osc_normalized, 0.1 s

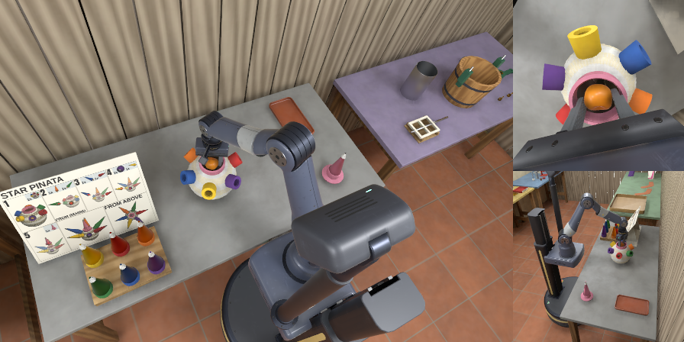R 516 157 178, 0 0 -100, 44 90 0, 48. Base. Camera -103 433 1275, 41 -32 -86, -45 -89 12

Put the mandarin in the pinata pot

[0.000, 0.000, 0.000, 0.000, 0.000, 0.000, -0.15, 0.000, 0.000, 0.000]
